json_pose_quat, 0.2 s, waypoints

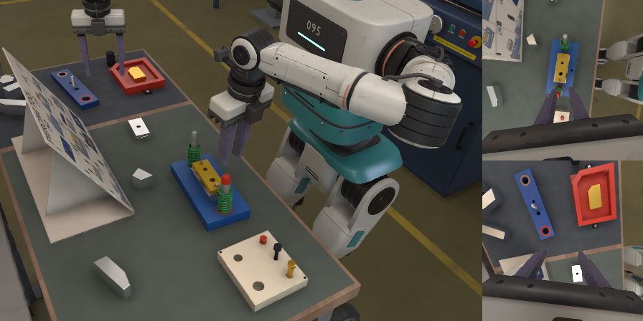R 519 -400 978, 0 0 -100, -94 34 0, 78. L 418 111 1015, 4 -13 -99, -97 -23 -1, 31. Base. Camera 830 757 1634, -43 -64 -64, -85 52 7
{"right": {"position": [0.519, -0.400, 0.978], "rotation": [0.003, -0.575, 0.818, 0.001], "gripper": 0.078}, "left": {"position": [0.418, 0.111, 1.015], "rotation": [0.041, 0.783, -0.618, 0.057], "gripper": 0.031}, "base": [0.000, 0.000, 0.000]}

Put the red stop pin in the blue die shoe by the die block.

{"right": {"rotation": [0.003, -0.575, 0.818, 0.000]}, "left": {"position": [0.416, 0.162, 1.026], "rotation": [0.030, 0.787, -0.615, 0.043]}}
